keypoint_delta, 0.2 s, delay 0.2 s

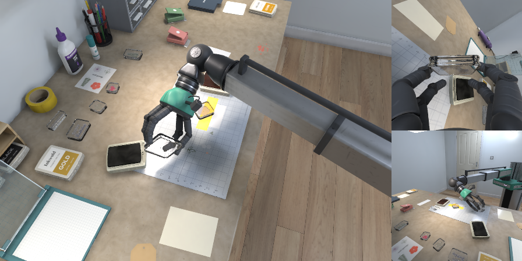R -92 621 400, -43 51 -75, -71 -70 -7, 72, tips 18 -47 147, 18 41 147, -18 30 146, -18 -29 146. Camera 714, 0 82 58, 100 0 0

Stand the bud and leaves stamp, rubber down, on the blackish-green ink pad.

R490501493427502546497498509t500507500i500491499m500503500r500497500
